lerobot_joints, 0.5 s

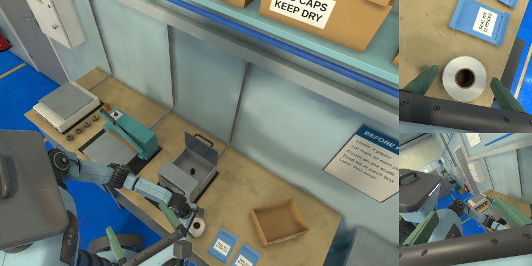R joints 84 23 -27 89 -41 83 -15, 343 -59 1520, -45 88 -13, 88 42 -21, 110. L joints 25 18 -41 77 -149 58 -1, 512 117 799, 39 -27 -88, -55 -83 1, 101. Torso joints 402. Camera 427 -250 2078, 12 58 -81, 99 -15 3
{"right_j1.pos": 83.6, "right_j2.pos": 23.3, "right_j3.pos": -27.1, "right_j4.pos": 89.1, "right_j5.pos": -40.9, "right_j6.pos": 82.9, "right_j7.pos": -14.8, "right_grip.pos": 100, "left_j1.pos": 25.4, "left_j2.pos": 17.9, "left_j3.pos": -41.2, "left_j4.pos": 76.5, "left_j5.pos": -149.4, "left_j6.pos": 58.0, "left_j7.pos": -1.0, "left_grip.pos": 92, "t1.pos": 401.5}

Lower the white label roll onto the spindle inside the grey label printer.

{"right_j1.pos": 83.6, "right_j2.pos": 23.3, "right_j3.pos": -27.1, "right_j4.pos": 89.1, "right_j5.pos": -40.9, "right_j6.pos": 82.9, "right_j7.pos": -14.8, "right_grip.pos": 100, "left_j1.pos": 26.0, "left_j2.pos": 16.2, "left_j3.pos": -41.9, "left_j4.pos": 71.0, "left_j5.pos": -149.3, "left_j6.pos": 54.1, "left_j7.pos": -2.6, "left_grip.pos": 92, "t1.pos": 401.5}
